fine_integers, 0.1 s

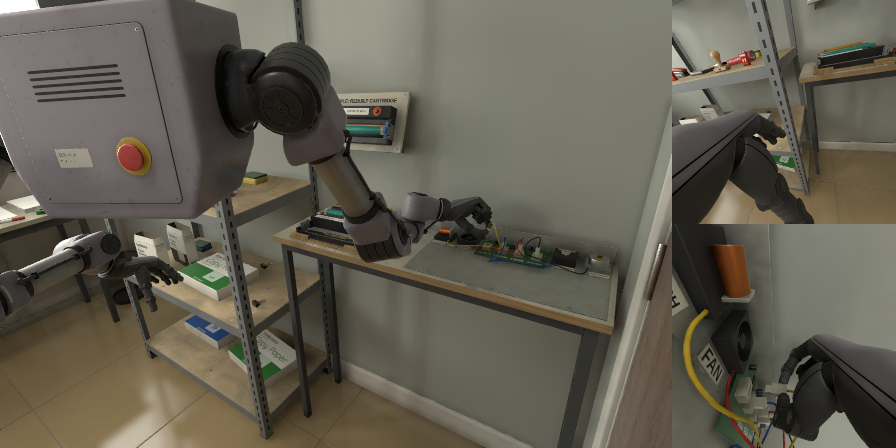R 522 -609 63, -31 -80 -52, 82 -50 28, 4, tips 14 32 109, 22 55 110, 5 46 62, -12 43 56, -28 40 51. L 223 216 13, 9 -37 -92, -100 -7 -7, 96, tips 15 12 123, 26 -105 124, 5 -106 125, -16 -106 122, -40 -102 103. Base. Camera -498 -387 503, 91 19 -38, 18 -98 -7
52209,-60948,6288,20594,9487,-9135,360,1425,3151,10884,2153,5462,10991,500,4561,6195,-1179,4304,5593,-2782,4050,5051,22261,21640,1257,21022,-19827,4813,9600,1502,1198,12309,2592,-10543,12444,500,-10620,12530,-1612,-10636,12167,-3973,-10203,10318,0,0,0

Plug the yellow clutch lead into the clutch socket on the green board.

52227,-61199,5321,20167,9924,-9375,0,1648,4251,10386,2051,4534,10379,500,4535,6134,-1180,4301,5601,-2740,3973,5117,22246,21642,1226,21025,-19826,4810,9600,1500,1196,12309,2592,-10541,12444,500,-10617,12530,-1612,-10636,12167,-3972,-10202,10318,2,-3,0
